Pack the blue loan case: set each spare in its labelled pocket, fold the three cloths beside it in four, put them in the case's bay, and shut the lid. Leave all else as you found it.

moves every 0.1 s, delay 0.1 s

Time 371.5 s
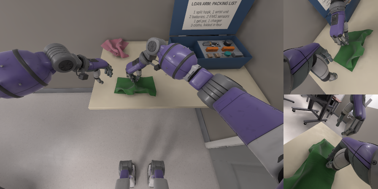C559 R490619345500600500400500493001t515536625i522552626m504552626r487548622e561569293 L454608337500600500443500418040t515481625i521426625m504426625r487426622e388550264 E500560

R500482500
R500482500500500501500
R500482500
R501482500500501501500
R501481500
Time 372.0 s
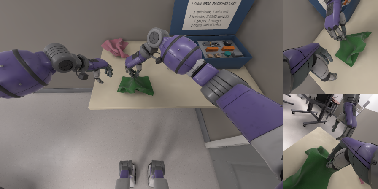C559 R490609345499600500400498493001t515536625i522552626m504552626r487548622e563566294 L454608337500600500443500418040t515481625i521426625m504426625r487426622e388550264 E500560

R501481500
R501482500
R502483501500501500500
R502483500
R502484500500501501500
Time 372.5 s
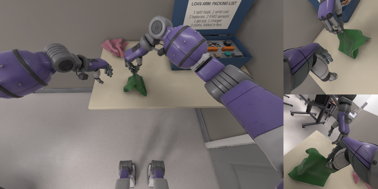C559 R491599345498600500400498495001t515536625i522552626m504552626r487548622e565563296 L454608337500600500443500418040t515481625i521426625m504426625r487426622e389550264 E500560

R504484500500504501500
R506485499500508501500
R509486499500509502500e516497497
R511486498500509502500
R512487498500508501500
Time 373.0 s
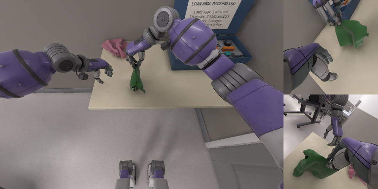C559 R494591345495600500400495505001t515536625i522552626m504552626r487548622e571562295 L454608337500600500443500418040t515481625i521426625m504426625r487426622e389550264 E500560

R511489498499508501500
R510491498499506501500
R508494499500505501500
R504497499
hold
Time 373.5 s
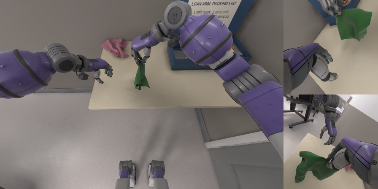C559 R499587344494600501402494517001t514536625i522552626m504552626r487548622e577562293 L454608337500600500443500418040t515481625i521426625m504426625r487426622e389550265 E500560

hold
hold
hold
hold
hold
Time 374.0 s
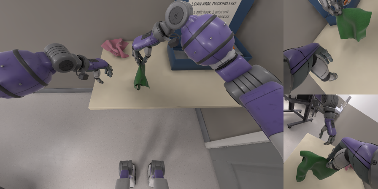C559 R499586343494600501402494517001t514536625i522552626m504552626r487548622e577562293 L454608337500600500443500418040t515481625i521426625m504426625r487426622e389550264 E500560

hold
hold
hold
hold
hold
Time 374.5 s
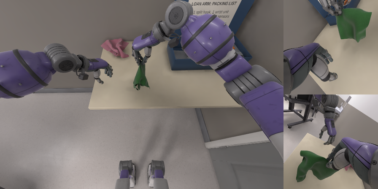C559 R499586343494600501402494517001t514536625i522552626m504552626r487548622e577562293 L454608337500600500443500418040t515481625i521426625m504426625r487426622e389550264 E500560

hold
hold
hold
hold
hold
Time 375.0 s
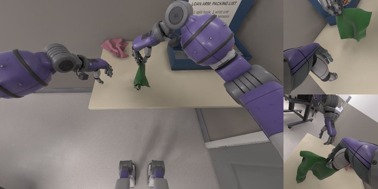C559 R499586343494600501402494517001t514536625i522552626m504552626r487548622e577562293 L454608337500600500443500418040t515481625i521426625m504426625r487426622e389550264 E500560

hold
hold
hold
hold
hold
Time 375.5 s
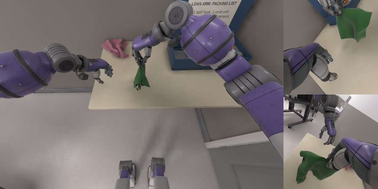C559 R499586343494600501402494517001t514536625i522552626m504552626r487548622e577562293 L454608337500600500443500418040t515481625i521426625m504426625r487426622e389550264 E500560

hold
B496500500
B485500500
B470500499
B460500499
B461500499
B472500500
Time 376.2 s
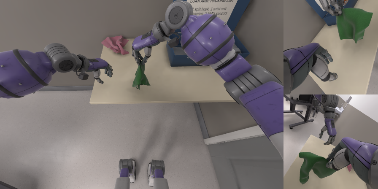C559 R499586344494600501402494517001t514536625i522552626m504552626r487548622e577562292 L454608337500600500443500418040t515481625i521426625m504426625r487426622e389550263 E500560

hold
hold
hold
hold
hold
